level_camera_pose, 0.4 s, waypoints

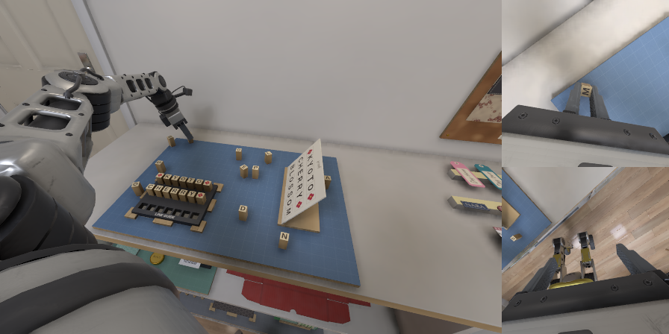R 286 168 11, 0 100 0, 80 0 -60, 110. L -237 386 646, 28 94 17, 50 0 -87, 17. Base. Head 37 40. Camera 432, 0 65 76, 100 0 0
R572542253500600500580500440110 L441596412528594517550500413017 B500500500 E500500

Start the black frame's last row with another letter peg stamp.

L441594412528595517550500413000
